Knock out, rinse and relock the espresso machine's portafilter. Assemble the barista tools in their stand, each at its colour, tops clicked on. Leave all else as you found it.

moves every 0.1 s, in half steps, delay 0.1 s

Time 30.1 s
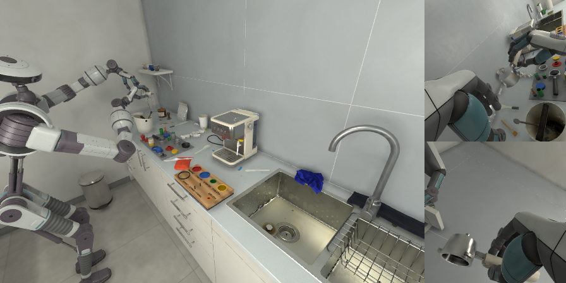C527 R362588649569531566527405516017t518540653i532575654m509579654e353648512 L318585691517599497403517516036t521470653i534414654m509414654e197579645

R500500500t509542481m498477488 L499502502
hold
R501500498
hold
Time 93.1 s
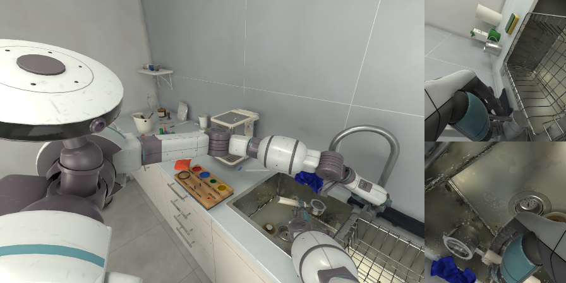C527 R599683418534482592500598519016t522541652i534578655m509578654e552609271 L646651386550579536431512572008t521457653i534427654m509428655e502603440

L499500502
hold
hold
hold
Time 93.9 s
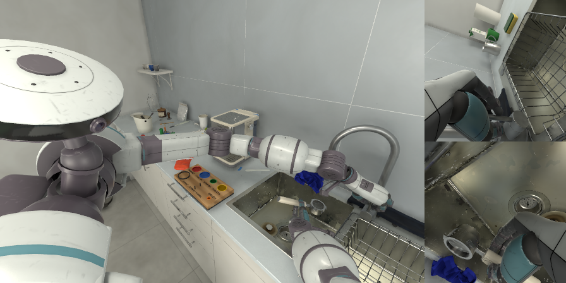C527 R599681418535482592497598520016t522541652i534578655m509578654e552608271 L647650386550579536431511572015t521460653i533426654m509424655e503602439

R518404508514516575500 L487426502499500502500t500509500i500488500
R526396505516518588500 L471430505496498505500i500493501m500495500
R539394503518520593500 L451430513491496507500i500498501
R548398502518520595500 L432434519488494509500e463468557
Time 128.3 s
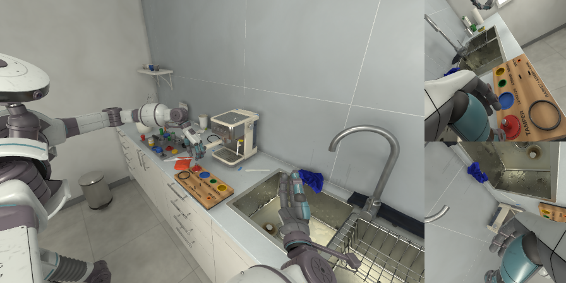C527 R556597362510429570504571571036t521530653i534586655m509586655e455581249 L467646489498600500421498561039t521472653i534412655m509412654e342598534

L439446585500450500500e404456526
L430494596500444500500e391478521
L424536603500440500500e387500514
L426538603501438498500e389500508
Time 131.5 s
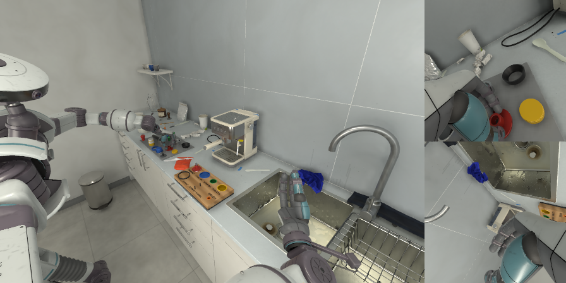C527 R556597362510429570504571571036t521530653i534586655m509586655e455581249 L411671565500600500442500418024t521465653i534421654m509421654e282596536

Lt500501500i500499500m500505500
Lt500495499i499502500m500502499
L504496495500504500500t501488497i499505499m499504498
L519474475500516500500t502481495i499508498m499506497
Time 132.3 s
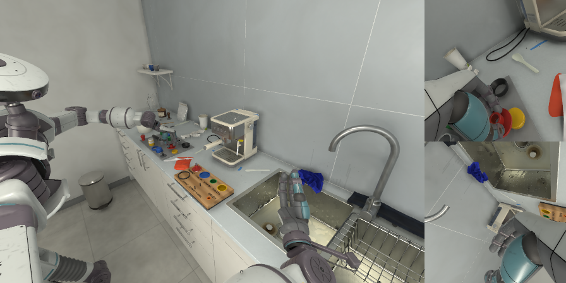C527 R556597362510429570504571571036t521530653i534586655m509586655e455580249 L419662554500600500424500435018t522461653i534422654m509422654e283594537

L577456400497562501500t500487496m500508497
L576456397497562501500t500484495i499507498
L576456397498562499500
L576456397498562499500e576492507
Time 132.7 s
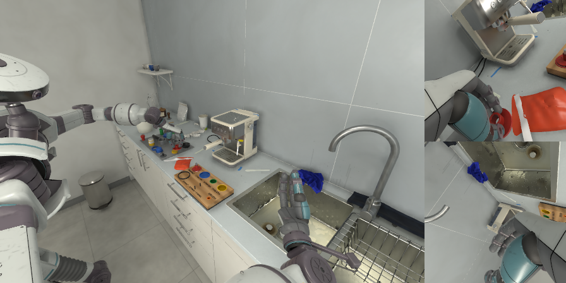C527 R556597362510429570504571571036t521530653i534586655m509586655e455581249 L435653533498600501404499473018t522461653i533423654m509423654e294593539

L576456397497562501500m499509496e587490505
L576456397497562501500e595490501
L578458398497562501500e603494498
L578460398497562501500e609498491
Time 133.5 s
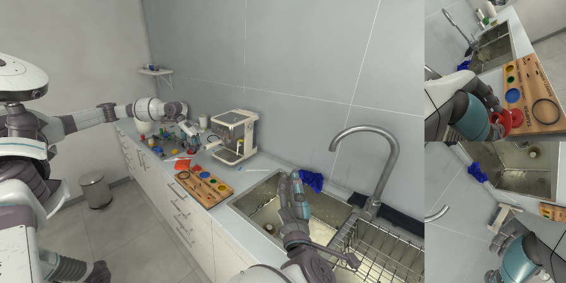C527 R556597362510429570504571571036t521530653i534586655m509586655e455580249 L464642492498600501416498555018t522461653i533423654m509423654e334591537

L526542469498520499500
L510518489501510498500
Lt499488496i499505498m500507497
Lt499490498i499504499m500506498
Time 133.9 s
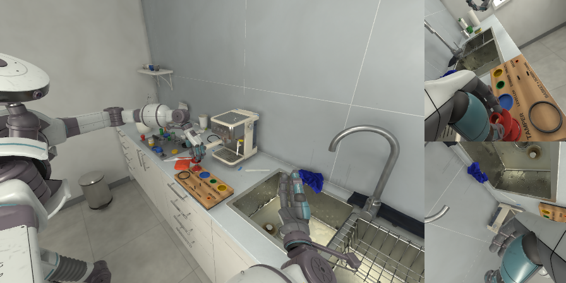C527 R556597362510430570504571571036t521530653i534586655m509586655e455581249 L469650486498600501425498566018t522461653i533423654m509423654e344598533

hold
L500504500
L500512500498498499500
L499518502497498497500
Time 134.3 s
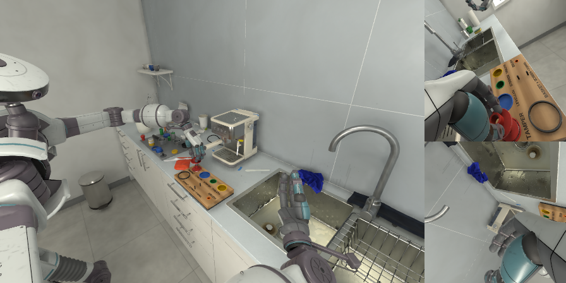C527 R556597362510430570504571571036t521530653i534586655m509586655e455581249 L469651486498600501425498566019t521462653i533422654m509423654e344598533

L499520502497500497500
L499518502
L500522500
L500528500
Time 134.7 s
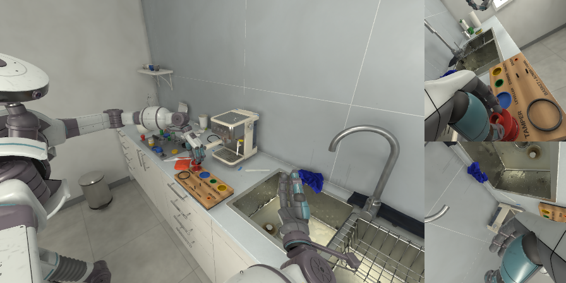C527 R556597362510430570504571571036t521530653i534586655m509586655e455581249 L469655486499600499424500566019t521462653i533422654m509423654e343601533

L501534498
L500536500
L500530500e498508499
L500522500
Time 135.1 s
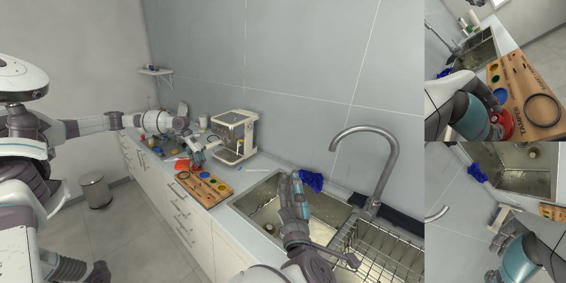C527 R556597362510430570504571571036t521530653i534586655m509586655e455581249 L469661486499600499424500566019t521462653i533422654m509423654e343604532

L500510500
hold
Lt499489497
hold
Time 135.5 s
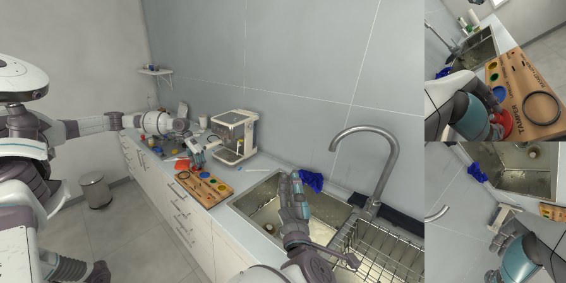C527 R556597362510429570504571571036t521530653i534586655m509586655e455581249 L469663486499600499424500566019t521462653i533423654m509423654e343604532

Lt500488496i500505499m500507497
L500504500t500493498i500503499m500504498
Lt500499500i500501500m500501500
Lt500501500i499499500m500499500
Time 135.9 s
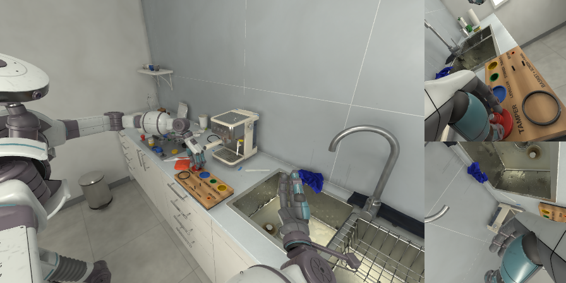C527 R556597362510429570504571571036t521530653i534586655m509586655e455581249 L469663486499600499424500565019t521462653i534423654m509423654e343604532

hold
Lt500501500i500498500m500499500
Lt500501500m500499500
Lt500505500i500495500m500495500
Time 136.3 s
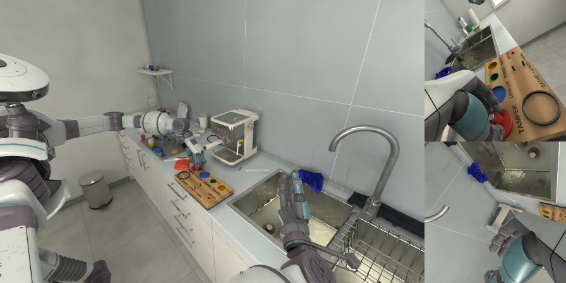C527 R556597362510429570504571571036t521530653i534586655m509586655e455581249 L469663486499600499424500565022t521463653i533421654m509421655e343604532

Lt500510500i500492500m500490500
Lt500511500m500492500
Lt500510500i500497500
Lt500502500i501498500
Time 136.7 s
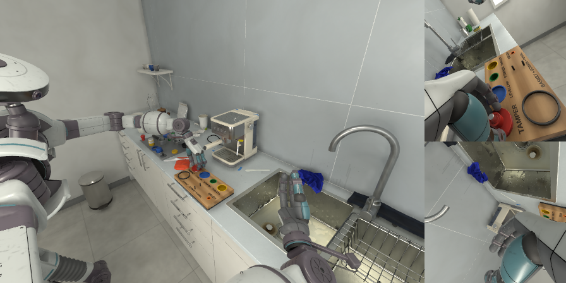C527 R556597362510429570504571571036t521530653i534586655m509586655e455581249 L469663486499600499424500566039t521473653i533414654m509413654e343605532

Lt500498500
L500498500i501499501
L500490500
L500478500
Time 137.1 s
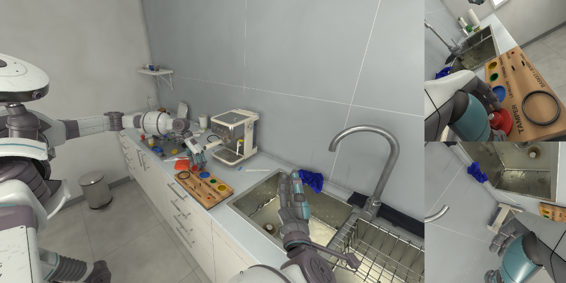C527 R556597362510429570504571571036t521530653i534586655m509586655e455581249 L469663486499600499424500566040t521472653i534412655m509412654e343605532

L500462500
L500462500i499501499m500501500
hold
L500494500
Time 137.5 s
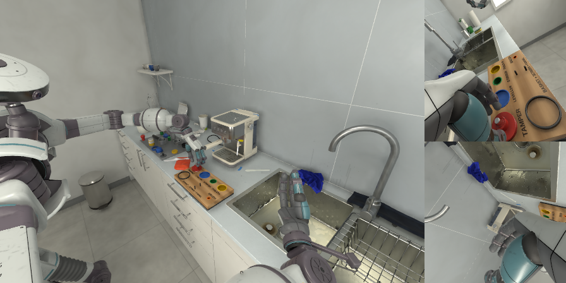C527 R556597362510429570504571571036t521530653i534586655m509586655e455581249 L469657486500600499424500566039t521472653i534413655m509412654e343602533

hold
hold
hold
hold
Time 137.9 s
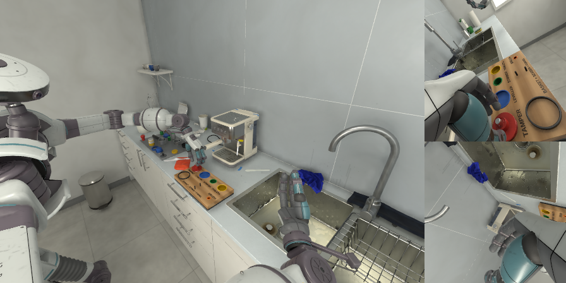C527 R556597362510430570504571571036t521530653i534586655m509586655e455581249 L469657486499600499424500566038t521472653i533413654m509413654e343602533

hold
L478482522500490500500t500503500i500496500m500496500
L454466547500478500500t500507500i500492500m500493500e433472523
L424462579500466500500t500508500i500491500m500491500e395466529
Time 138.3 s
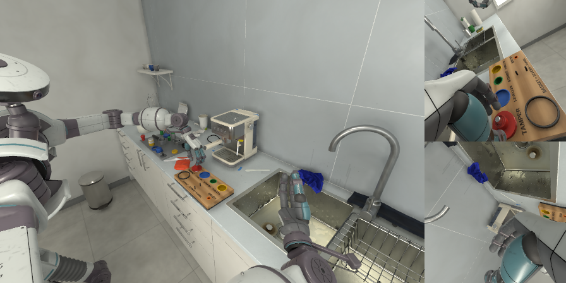C527 R556597362511430570504571571036t521530653i534586655m509586655e454581249 L467655489499600499422500562042t521473653i533411654m509411654e341601534

L403476595500458500500m500494500e370470527
L394488605500454500500e357478520
L395496605500454500500e361480511
L395502605500454500500e366480502
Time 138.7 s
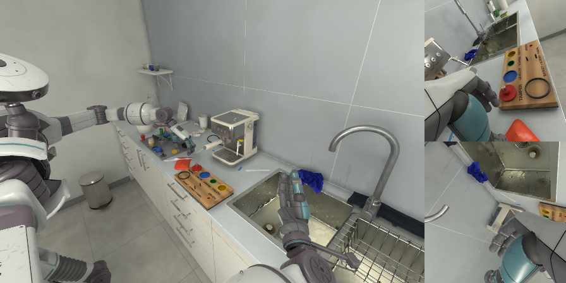C527 R555597362510430570504571570036t521530653i534586655m509586655e455581249 L447650508500600499407500536056t521480653i533404654m509403654e317595539

L395502605500454500500e369480494
L394504605499454502500e379482488
L395502605499454502500e390482483
L395504605501452503500e395482478
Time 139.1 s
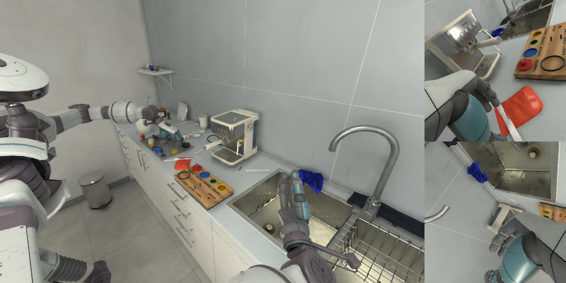C527 R556597362510429570504571571036t521530653i534586655m509586655e455581249 L426650530500600499400500504056t521480653i533404654m509403654e290591538

L395506605502452501500e399480475
L398502604502454501500e404478473
L395504605500454500500e415480470
L395502605502454501500e426482470
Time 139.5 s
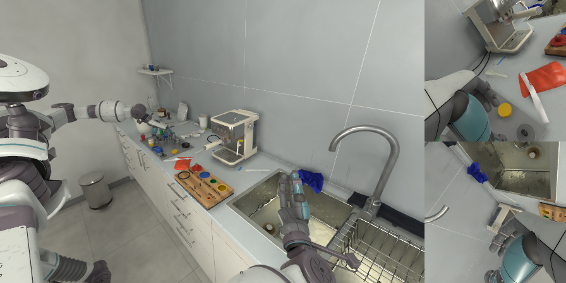C527 R556597362510430570504571570036t521530653i534586655m509586655e455581249 L405651551500600499404500471056t521480653i533404654m509403654e268587534

L395504605501454503500e432482470
L396506604501454503500e440482473
L397504606502452501500
L395506605502452501500
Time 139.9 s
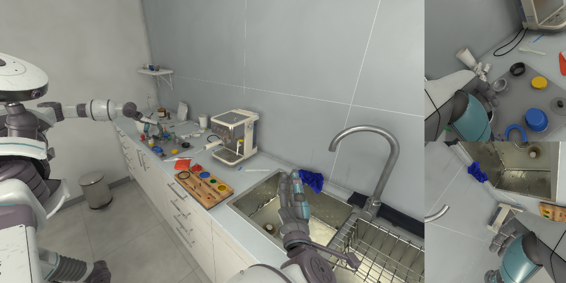C527 R556597362510430570504571570036t521530653i534586655m509586655e455580249 L383652573500600499419500441056t521480653i533404654m509403654e254583527

L395504605502454501500
L395510605501454503500
L398514604501454503500
L408518595502458501500
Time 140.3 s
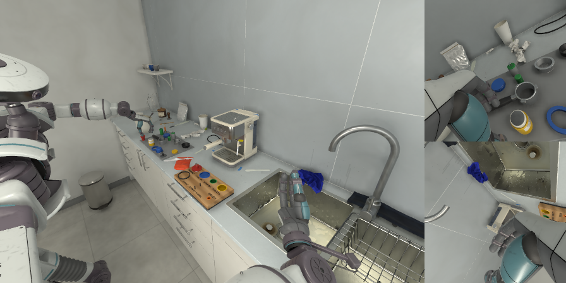C527 R556597362510430570504571571036t521530653i534586655m509586655e455581249 L362653595500600499443499418056t521480653i533404654m509403654e245581523

L421522580502464501500
L448522552502476501500
L477520524
L496512505501498503500
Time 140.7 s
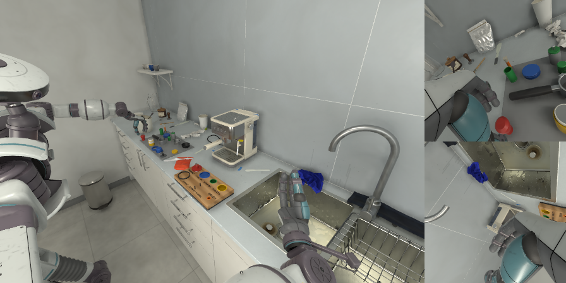C527 R556597362510430570504571571036t521530653i534586655m509586655e455581249 L348657609500600500462500407056t521480653i533404654m509403654e243581521

L502506501
hold
L502500501500500500500
L501502498t500498500i500501500m500502500
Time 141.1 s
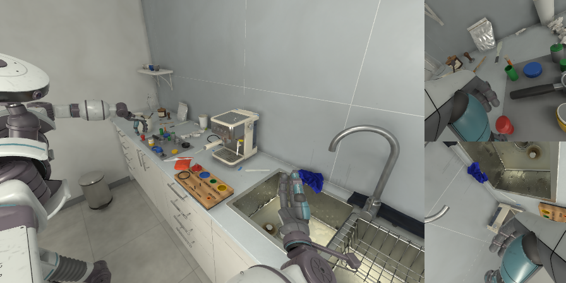C527 R556597362510429570504571571036t521530653i534586655m509586655e455581249 L348658610499600500462500407056t521480653i533404654m509403654e244581522

L501512498t500495500i500504500m500505500
L501524498
L502532501t500496500i500504500m500505500
L502532501t500497500i500504500m500505500
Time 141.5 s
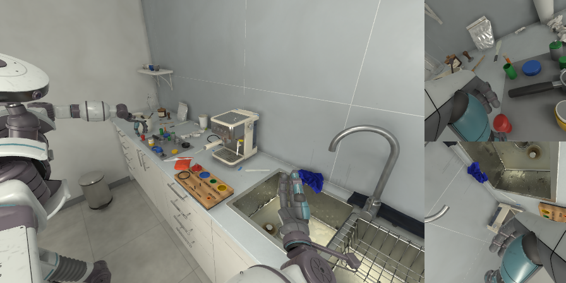C527 R556597362510429570504571571036t521530653i534586655m509586655e455581249 L348661609499600500462499407048t521476653i533407654m509408654e244582522

L502526501t500497500i500504500m500505500
L500518500t500497500i500504500m500505500
L500510500t500497500i500504500m500505500
Lt500497500i500504500m500505500
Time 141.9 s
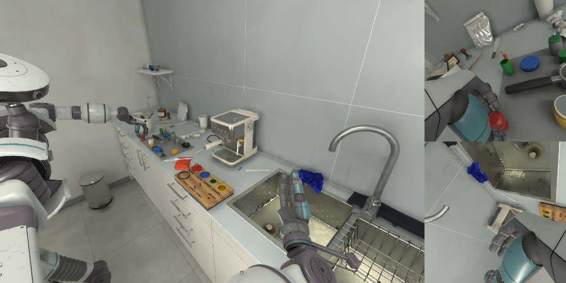C527 R556597362510430570504571571036t521530653i534586655m509586655e455581249 L348666609499600500463499407039t521473653i533412654m509414654e245583523

L500500500t500497500i500504500m500505500
Lt500496500i500503500m500505500
Lt500496500i500504500m500505500
Lt500501500m500500499
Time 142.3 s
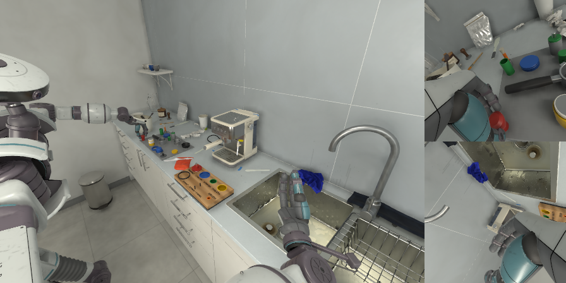C527 R556597362510429570504571571036t521530653i534586655m509586655e455581249 L348666609499600500462499407031t522470653i533416654m509419655e245583523

Li500504500m500499499
hold
Lt500499500i500499500
Lt500492499i500501500m500503500
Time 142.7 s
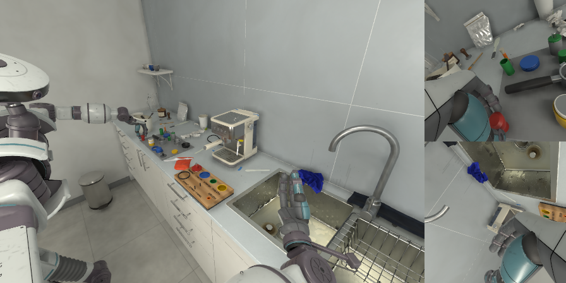C527 R556597362510429570504571571036t521530653i534586655m509586655e455581249 L348666609499600500462500407032t521471653i533420654m509419654e245583523

Lt501486498i500504499m500505499
Lt501489498
L506486494500502500500t501489498i499506499m500506498
L517460483500506500500t501487497i499507498m500507497
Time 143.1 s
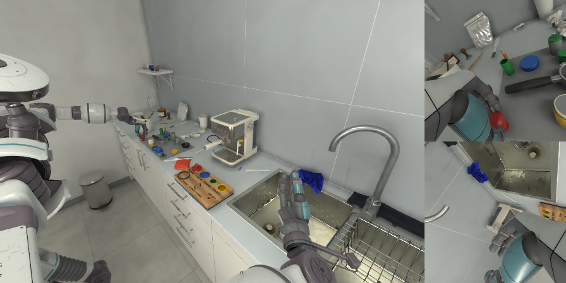C527 R556597362510429570504571571036t521530653i534586655m509586655e455581249 L348666609499600500462499407028t522468653i534419654m509419654e245583523

L538432463500516500500t501486497
L560414438500524500500t501484496i499507498m499507497
L579418420500532500500t501482495i499508497m499508497
L591436409498536499500t502481495m499509497
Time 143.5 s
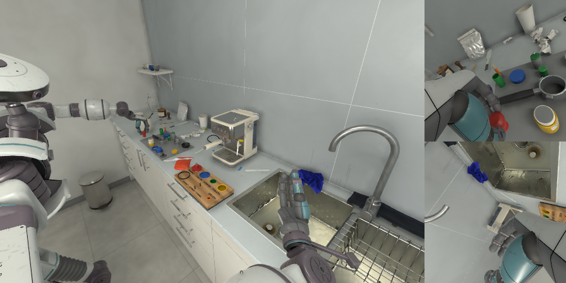C527 R556597362510429570504571571036t521530653i534586655m509586655e455581249 L357652600500600500451500413027t522468653i534420654m509420654e244581522

L599460403497540501500i498509497e528500518
L603478398497542501500e535504521
L606484395497542501500e544504526
L605492393497542501500e552514527
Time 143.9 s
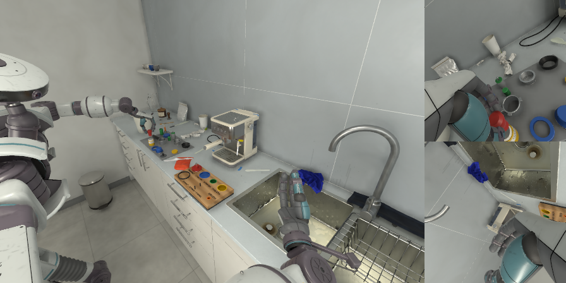C527 R556597362510429570504571571036t521530653i534586655m509586655e455581249 L377644580499600500429499430027t522467653i533419654m508420654e249581525

L607488393497544501500e562516530
L607490393496544499500e570514531
L606494395496542501500e575514533
L606488395498542499500e582512531
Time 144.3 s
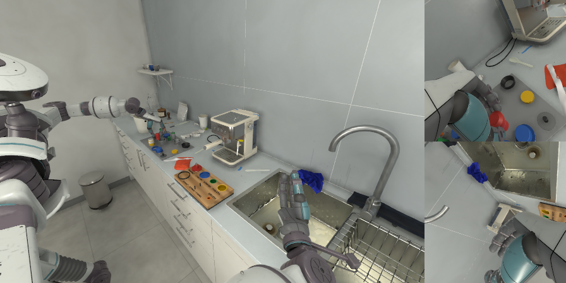C527 R556597362510430570504571571036t521530653i534586655m509586655e455580249 L398643558498600499411498454027t522467653i533419654m508420654e260584530

L606488395498544499500e591516530
L607488393498544499500e598514528
L605490395497542501500e605512526
L605488395498542499500e609510521
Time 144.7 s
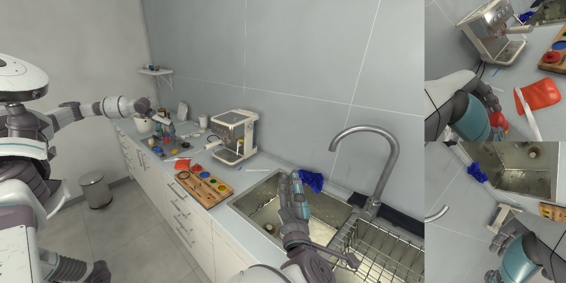C527 R556597362510430570504571571036t521530653i534586655m509586655e455581249 L420640537497600499401497483027t522467653i533419654m508420654e279587537

L606488395498542499500e613512516
L606488395498542499500t500482495e621512511
L605490395497542501500e628512504
L604490396497542501500e632510497
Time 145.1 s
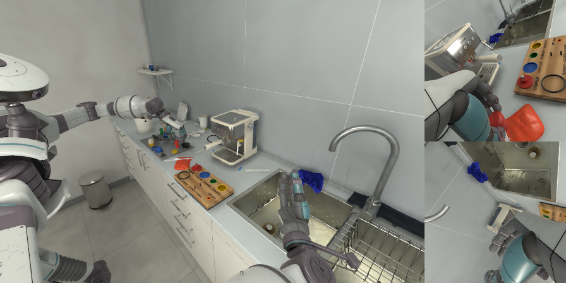C527 R556597362510429570504571571036t521530653i534586655m509586655e455581249 L441638515496600499401497513027t522467653i533419654m508420654e303589540

L604494396498542499500e633510489
L601502398498540499500e632514480
L589516410498536499500e617518475
L569536431500526500500e589524476
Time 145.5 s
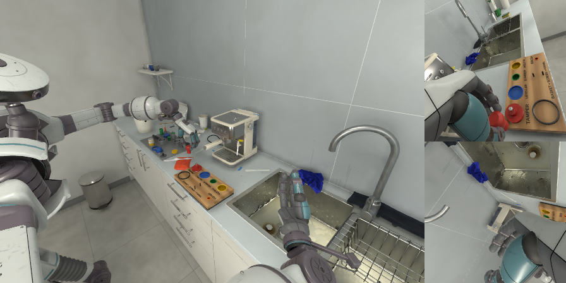C527 R556597362510429570504571571036t521530653i534586655m509586655e455581249 L462638494495600499409496542027t521467653i533419654m508420654e330591538

L542544458501516498500e555526483
L521532478499508497500e527520490
L506516494499504497500
hold
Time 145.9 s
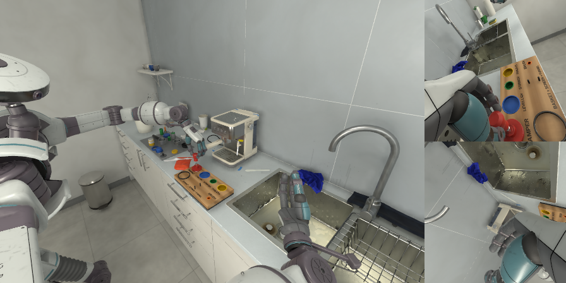C527 R556597362510430570504571571036t521530653i534586655m509586655e455581249 L470645486495600500414496551027t521467653i533419654m508420654e344596534

hold
hold
hold
hold
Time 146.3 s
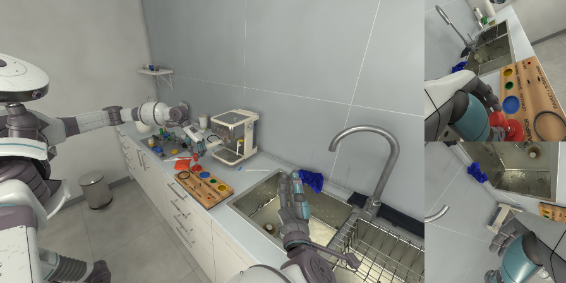C527 R556597362510429570504571571036t521530653i534586655m509586655e455581249 L470645486496600500414497552027t521467653i533419654m508420654e344596534

hold
hold
hold
L499508497502500501500
